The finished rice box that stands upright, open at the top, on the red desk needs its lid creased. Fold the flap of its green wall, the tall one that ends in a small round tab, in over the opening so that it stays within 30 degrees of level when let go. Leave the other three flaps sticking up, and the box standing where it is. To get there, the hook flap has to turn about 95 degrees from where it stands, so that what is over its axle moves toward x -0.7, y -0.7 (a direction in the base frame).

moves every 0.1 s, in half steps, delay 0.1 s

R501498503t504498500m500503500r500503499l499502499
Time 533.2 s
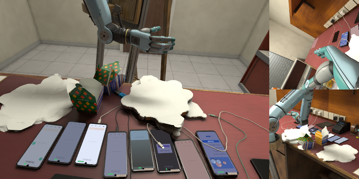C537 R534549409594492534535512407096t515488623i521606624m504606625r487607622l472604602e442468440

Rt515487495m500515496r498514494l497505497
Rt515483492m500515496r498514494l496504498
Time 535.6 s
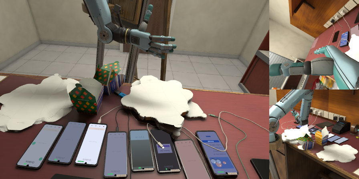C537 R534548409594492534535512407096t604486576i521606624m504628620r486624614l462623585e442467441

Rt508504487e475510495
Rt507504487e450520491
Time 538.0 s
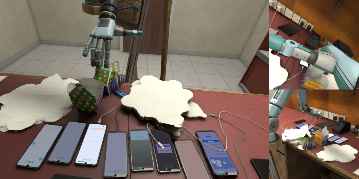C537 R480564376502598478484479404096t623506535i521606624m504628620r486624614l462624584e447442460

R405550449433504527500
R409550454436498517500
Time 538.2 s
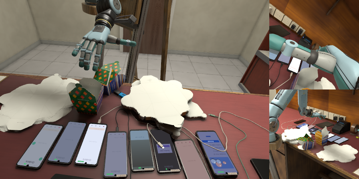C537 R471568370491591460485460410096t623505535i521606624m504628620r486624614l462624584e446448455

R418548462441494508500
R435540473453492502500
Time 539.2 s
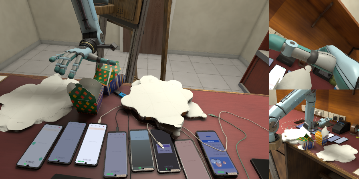C537 R456576361490569429491428431096t623505535i521606624m504628620r486624614l462624584e438470439

R504562493514500499500
R503568502520500497500
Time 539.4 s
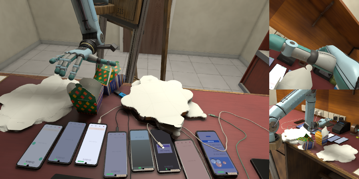C537 R456578361491571430490429430096t623505535i521606624m504628620r486624614l462624584e438471439

R504546518522500498500
R506520535520500497500
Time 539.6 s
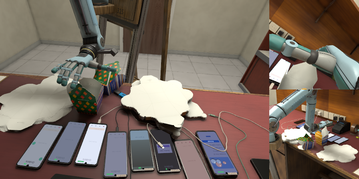C537 R456585361491575434490434426096t623505534i521606624m504628620r486624614l462624584e438475437

R508504543517500498500
R507500550515500497500t500499499
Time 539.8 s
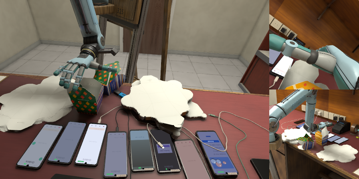C537 R457587364492579439490438422096t623505534i521606624m504628620r486624614l462624584e438474437

R508498552513500498500
R507506554510500499500
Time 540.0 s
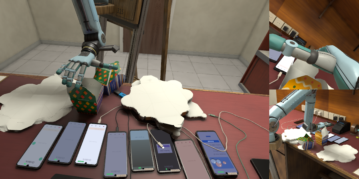C537 R457587368492581442489442420096t623506535i521606624m504628620r486624614l462624584e438471439

R508512552510500499500
R507520550510500499500
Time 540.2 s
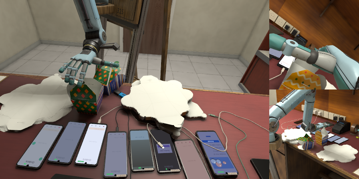C537 R458587373493583444489444418096t623506535i521606624m504628620r486624614l462624584e438470439

R506526547513500498500
R506532547517500498500
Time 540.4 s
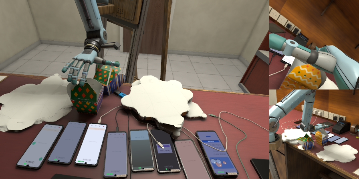C537 R458589377493585447489447416096t623506535i521606624m504628620r486624614l462624584e438469440

R505534541524500497500
R503532527531500497500
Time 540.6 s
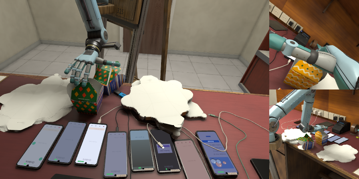C537 R459592381494587451488451414096t623506535i521606624m504628620r486624614l462624584e438470439

R501526510537500495500
R500524496542500494500
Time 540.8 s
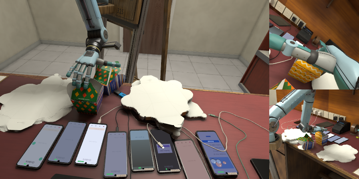C537 R459596383494591460488459409096t623506535i521606624m504628620r486624614l462624584e438469440

R498522487542500494500
R500516488530500496500
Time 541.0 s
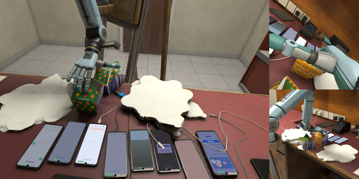C537 R459598383496596471487471405096t623506535i521606624m504628620r486624614l462624584e437467441

hold
hold
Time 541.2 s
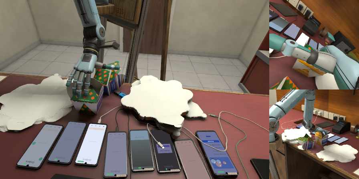C537 R459600382497598480487480403096t623506535i521606624m504628620r486624614l462624584e437465442

R500498500
Ri500499500
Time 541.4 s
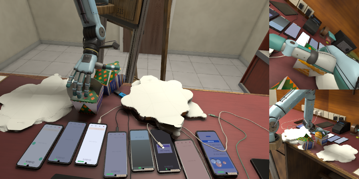C537 R459600382497598481487481403096t623506535i521606624m504628620r486624614l462624584e437465442

hold
R499488502
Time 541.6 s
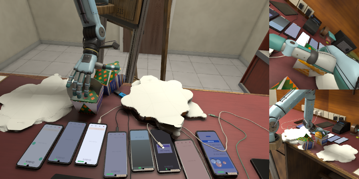C537 R459600382497598481487481403096t623506534i521605624m504628620r486624614l462624584e437465442

R500472500495500502500i500498501
R500450500486500501500
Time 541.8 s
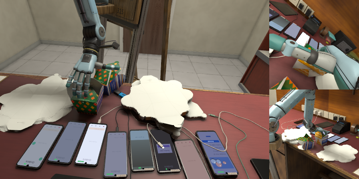C537 R459599382497598481487481403096t623506534i521605624m504628620r486624614l462624584e437465442

R500430496476500503500i500501500
R499414493468500505500
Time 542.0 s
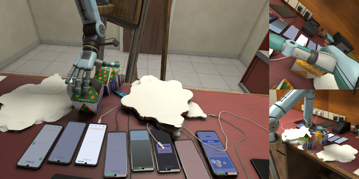C537 R459595381497597476487476404096t623505534i521604625m504628620r486624614l462624584e437463443

R499402490460500505500
R500402488458500506500
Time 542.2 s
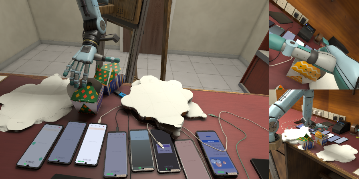C537 R459587380495594467487467407096t623505534i521605624m504628620r486624614l462624584e437460445

R500410488456500505500
R500426488459500505500
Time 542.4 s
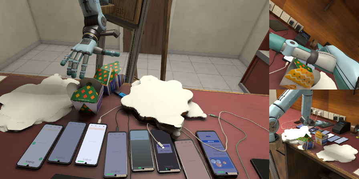C537 R459579378494589456488455411096t623505534i521606624m504628620r486624614l462624584e438456448

R498444492463500505500
R498464495473500503500
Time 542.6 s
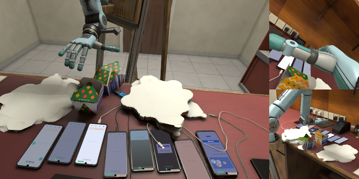C537 R459573377493583445489445417096t623505534i521606624m504628620r486624614l462624584e439455448

R501482498
R502492501493500501500
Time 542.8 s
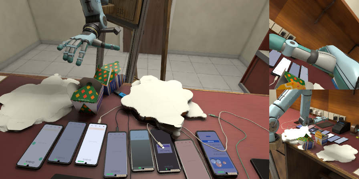C537 R458570376492579439489439422096t623505534i521606624m504628620r486624614l462624584e439456448

hold
R499498502
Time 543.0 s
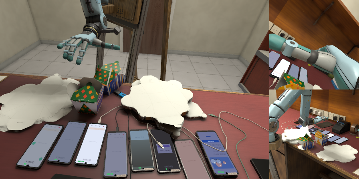C537 R458569376492578438489437423096t623505534i521606624m504628620r486624614l462624584e439456448

hold
hold
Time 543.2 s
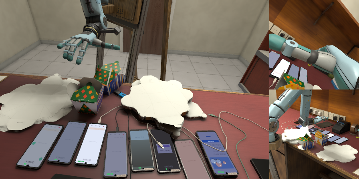C537 R458569376492578438489437423096t623505534i521606624m504628620r486624614l462624584e439456448

hold
hold
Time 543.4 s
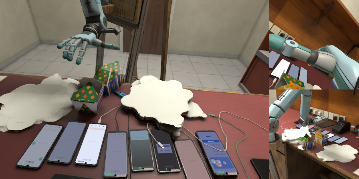C537 R458569376492578438489437423096t623505534i521606624m504628620r486624614l462624584e439456448

hold
hold
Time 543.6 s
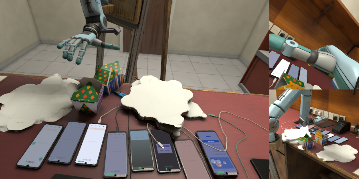C537 R458569376492578438489437423096t623505534i521606624m504628620r486624614l462624584e439456448

hold
hold
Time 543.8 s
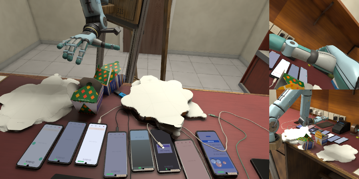C537 R458569376492578438489437423096t623505534i521606624m504628620r486624614l462624584e439456448

hold
hold
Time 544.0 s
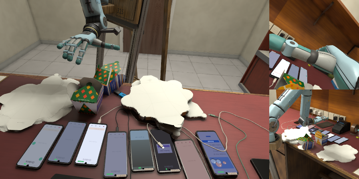C537 R458569376492578438489437423096t623505534i521606624m504628620r486624614l462624584e439456448

hold
hold
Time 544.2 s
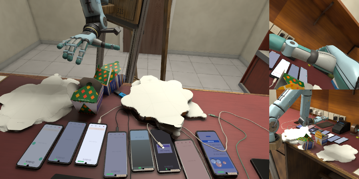C537 R458569376492578438489437423096t623505534i521606624m504628620r486624614l462624584e439456448

hold
hold
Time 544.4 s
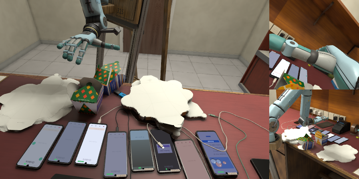C537 R458569376492578438489437423096t623505534i521606624m504628620r486624614l462624584e439456448

hold
hold
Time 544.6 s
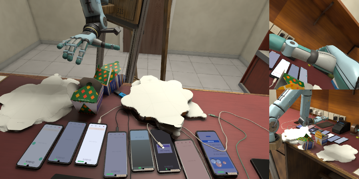C537 R458569376492578438489437423096t623505534i521606624m504628620r486624614l462624584e439456448

done
